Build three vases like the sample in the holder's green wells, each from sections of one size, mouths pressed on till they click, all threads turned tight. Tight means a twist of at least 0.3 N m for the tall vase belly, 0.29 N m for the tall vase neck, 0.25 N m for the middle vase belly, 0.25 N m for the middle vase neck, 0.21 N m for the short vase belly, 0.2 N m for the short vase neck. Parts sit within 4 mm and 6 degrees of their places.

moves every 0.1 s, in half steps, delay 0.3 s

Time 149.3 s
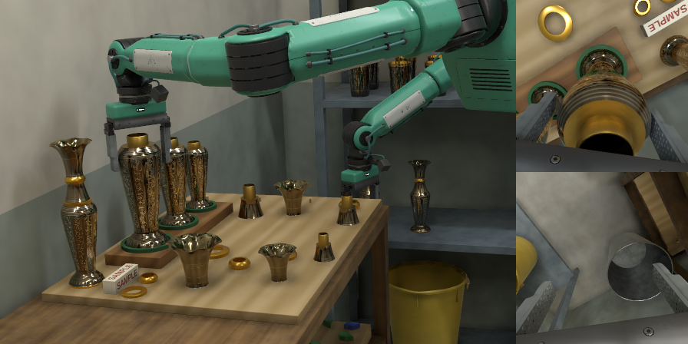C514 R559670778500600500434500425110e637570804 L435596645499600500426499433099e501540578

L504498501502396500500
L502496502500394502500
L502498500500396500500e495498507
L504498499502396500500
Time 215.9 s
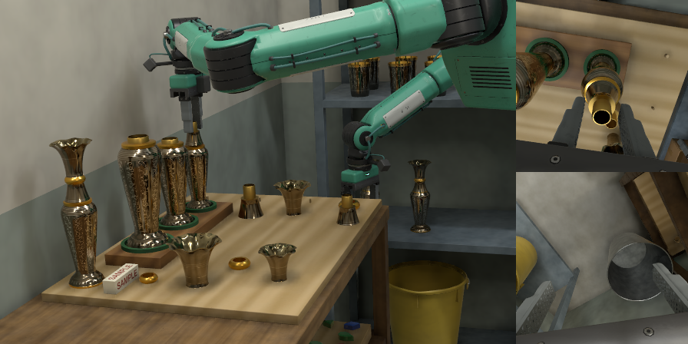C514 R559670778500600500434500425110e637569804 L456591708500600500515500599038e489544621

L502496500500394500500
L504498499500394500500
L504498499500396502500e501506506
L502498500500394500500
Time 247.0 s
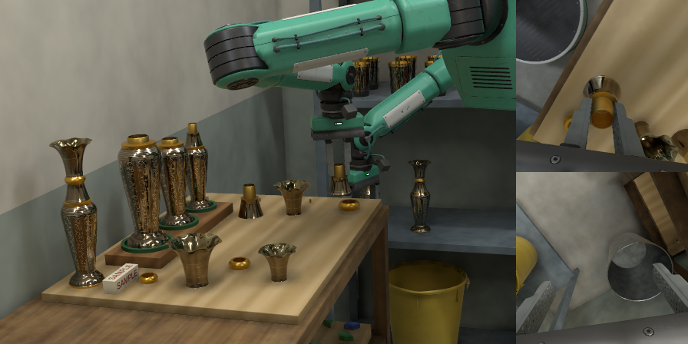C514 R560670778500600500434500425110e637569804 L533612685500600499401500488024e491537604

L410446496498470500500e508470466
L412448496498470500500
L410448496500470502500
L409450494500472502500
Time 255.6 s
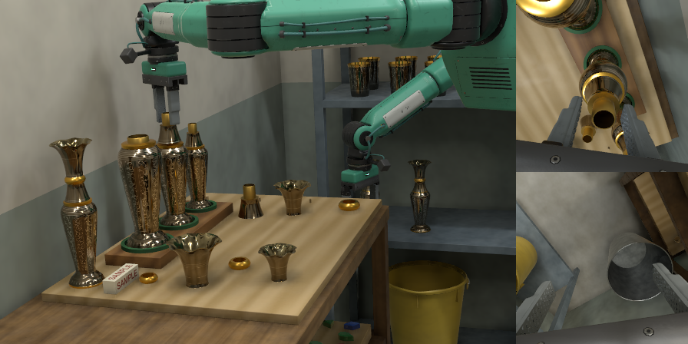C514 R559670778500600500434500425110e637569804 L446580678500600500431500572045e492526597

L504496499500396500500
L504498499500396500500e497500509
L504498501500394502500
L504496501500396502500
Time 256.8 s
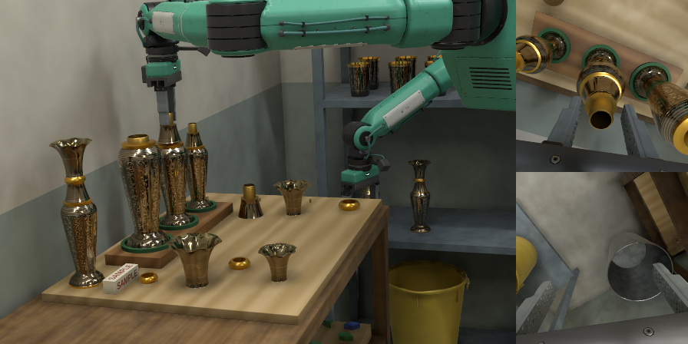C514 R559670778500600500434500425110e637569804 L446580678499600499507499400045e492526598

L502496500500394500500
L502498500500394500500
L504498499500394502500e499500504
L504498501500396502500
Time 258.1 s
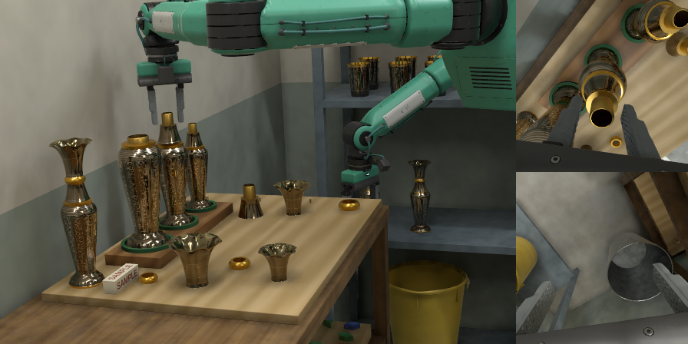C514 R559670778500600500434500425110e637569804 L446580678499600499597501523045e492525598

hold
L504498499500524500500
L504498501500566500500
L504500499500594500500e497496509
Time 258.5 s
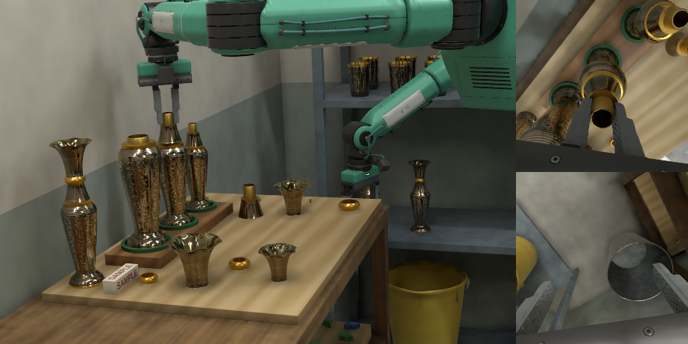C514 R559670778500600500434500425110e637569804 L446580678499600499597501524023e492526597

L504502499500604498500
L504502499500606498500
L504502499500606498500
L504502499500606498500
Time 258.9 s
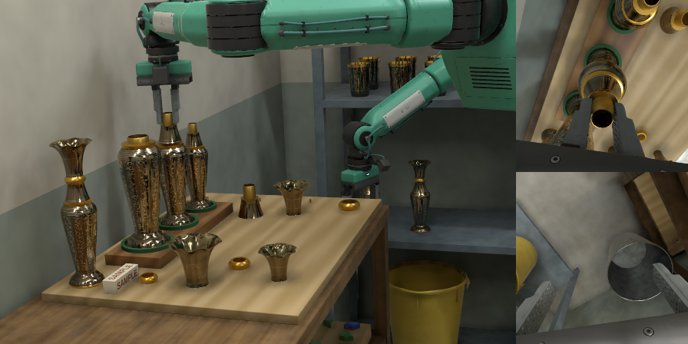C514 R559670778500600500434500425110e637570804 L446581679499600499596501474023e492525597

L504502499498604498500e497500509
L506502499498604498500
L506502499498606498500
L504502499498606498500e496500513
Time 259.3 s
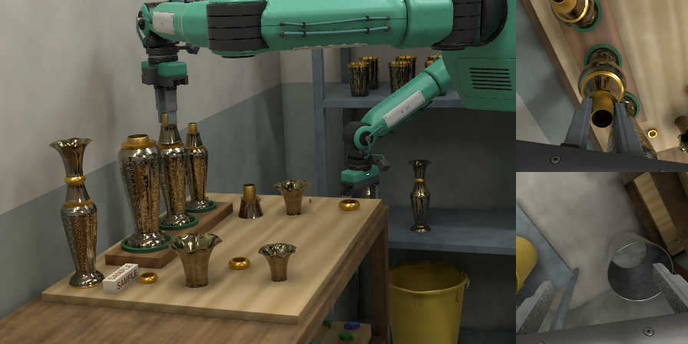C514 R559670778500600500434500425110e637569804 L446581679499600500550501413023e492526597

L504502497497606496500
L504502497496606499500
L506502497496606499500
L506502497496604499500e499498506
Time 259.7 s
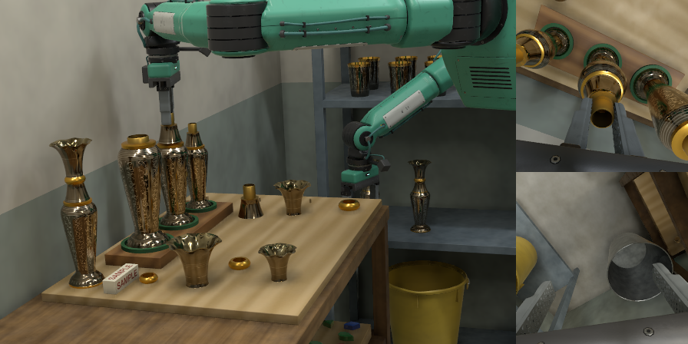C514 R559670778500600500434500425110e637570804 L446581679499600501474500403023e492526597

L504502497498604498500
L504502497498606498500
L504502497496606499500e496500513
L504502497496606501500
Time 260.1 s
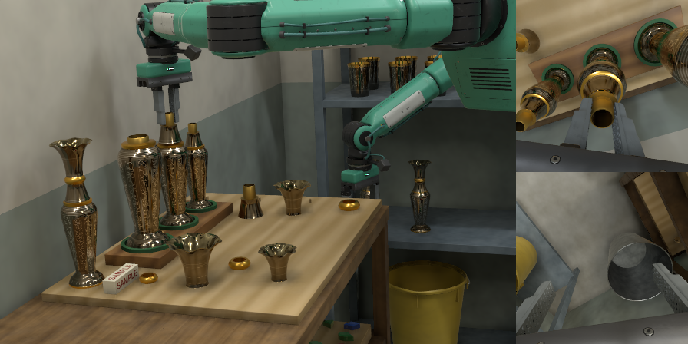C514 R559670778500600500434500425110e637569804 L446581679499600500414499449023e492526597

L504502497498606500500
L504502497498604500500e496500511
L504502497498606500500
L504502497498604500500
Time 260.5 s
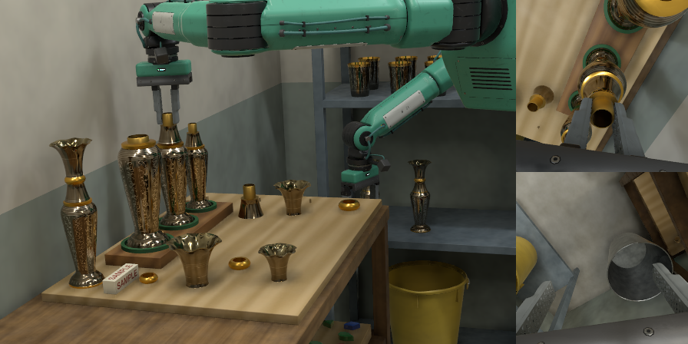C514 R559670778500600500434500425110e637570804 L446581679499600500403499525023e492526597

L502502498498606500500
L502502498498604500500e497500509
L502502498498604500500
L504502497498606500500
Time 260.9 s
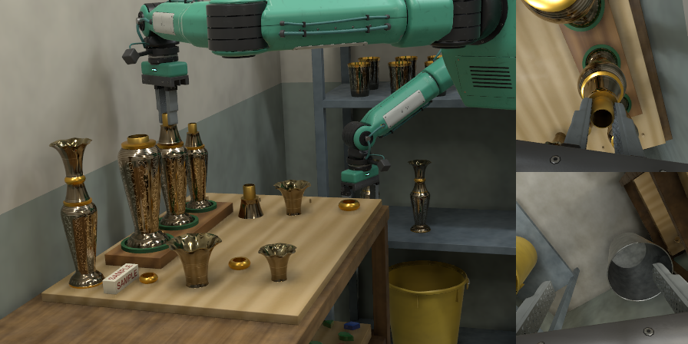C514 R559670778500600500434500425110e637569804 L446581679499600500449499586023e492527597

L504500497498606500500e498498511
L502498498498606500500
L502498498498606500500
L502496500498582500500
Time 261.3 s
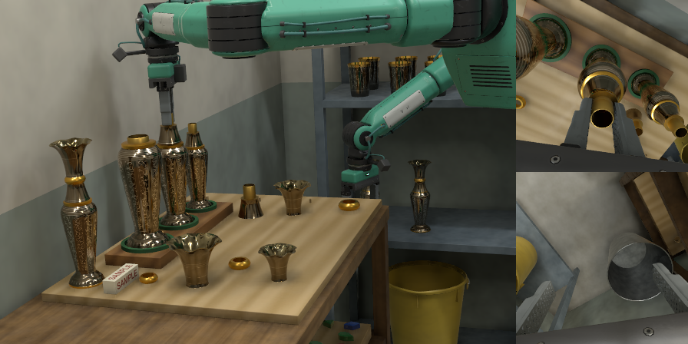C514 R559670778500600500434500425110e637569804 L446581679500600500524500597023e492526597

L504496499498540500500
L504496499
hold
L504496499498500500500
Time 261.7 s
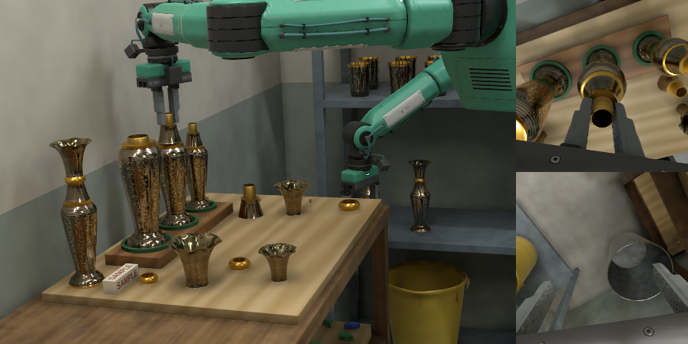C514 R559670778500600500434500425110e637570804 L446581679500600500578500562023e492527597

L504496499498500500521
hold
hold
hold
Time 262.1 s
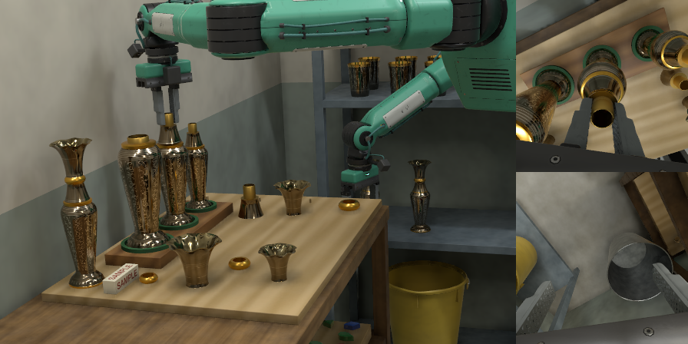C514 R559670778500600500434500425110e637570804 L446581679500600500579500561031e492527597

L504498499500476500500
L504498499500436502500e499494504
L504498499500406502500
L502496502500396502500
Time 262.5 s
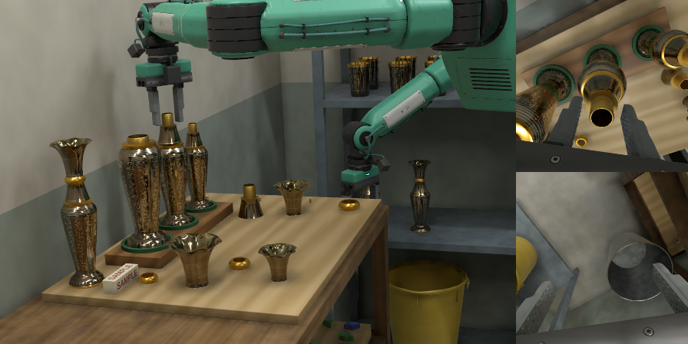C514 R559670778500600500434500425110e637570804 L446581679500600499578501562044e492527597

L502498502500394500500
L504498501500394500500e499498506
L504498499500394500500
L504496499500394502500
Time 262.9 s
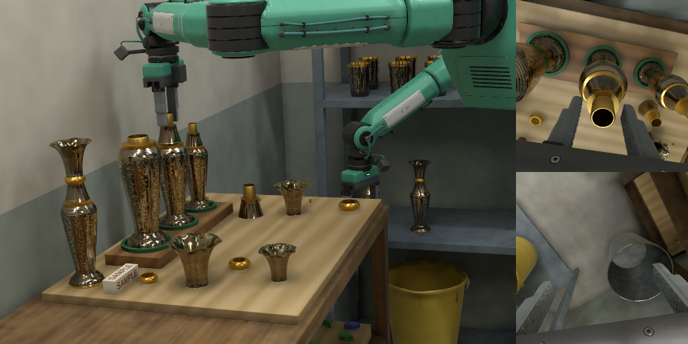C514 R559670778500600500434500425110e637569804 L446581679499600499512501599044e492527598

L504498499500396502500e497498509
L504498499500396500500
L502496500500396500500
L502496502500396502500
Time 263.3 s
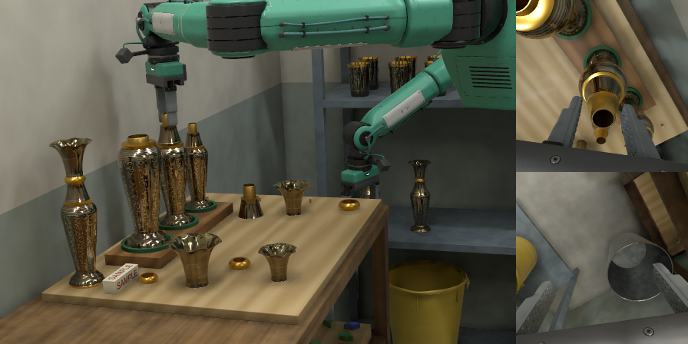C514 R559670778500600500434500425110e637569804 L446581678499600499438500579044e492526597

L504498501500394502500e497498509
L504498499500394500500
L504496499500396500500
L502496500500396502500e497496509
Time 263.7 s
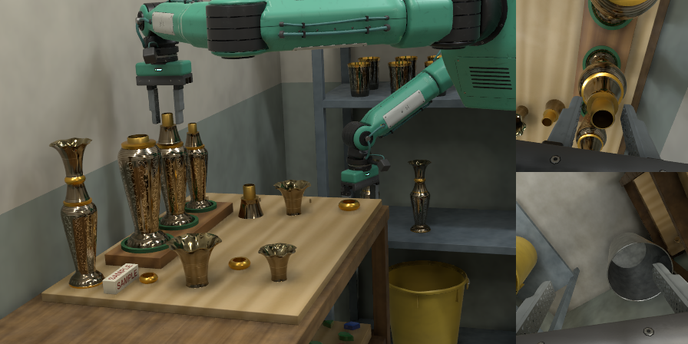C514 R559670778500600500434500425110e637569804 L446581679499600499401499512044e492526597

L502498500500394502500
L504496501500394502500
L504498499500394500500
L504496501502394502500e499498504
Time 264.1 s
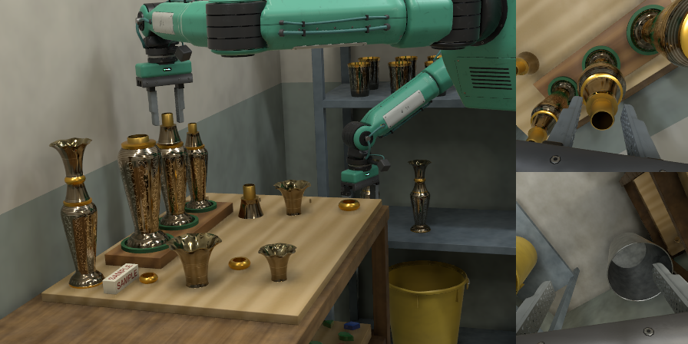C514 R559670778500600500434500425110e637569804 L446581678499600499421499439044e492525598

L504498499500396502500
L504498499500396500500
L502498500500394500500
L502498502500394502500e499498506
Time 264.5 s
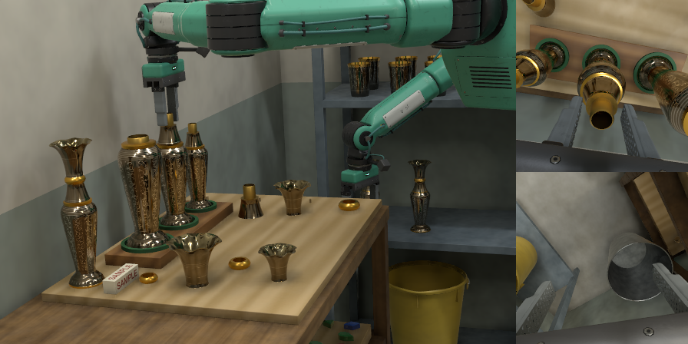C514 R559670778500600500434500425110e637569804 L446581678499600499487499401044e492526597

L504496501500396502500
L504496499500396502500
L504496499502396502500e499498504
L504498499502394502500
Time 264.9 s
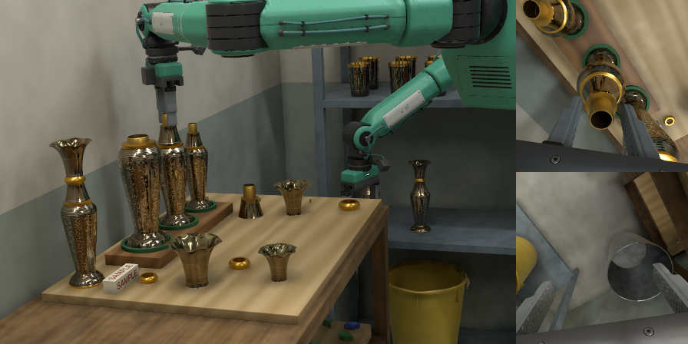C514 R559670778500600500434500425110e637569804 L446581679500600499561499421044e492526598

L502498500500394502500
L502498500500394500500
L504496501500418500500e499498506
L504498501500460500500
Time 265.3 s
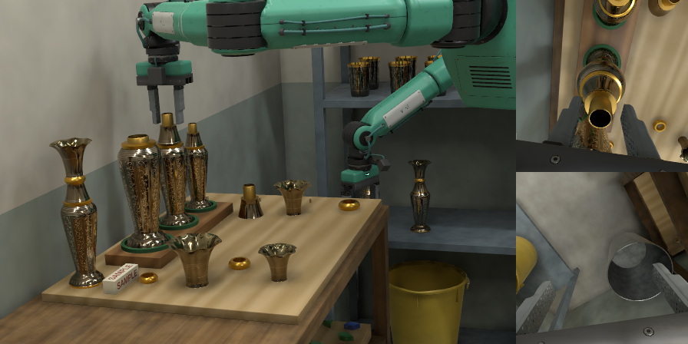C514 R559670778500600500434500425110e637569804 L446581678499600499599501487044e492526597

hold
hold
L504496499500500502500
hold
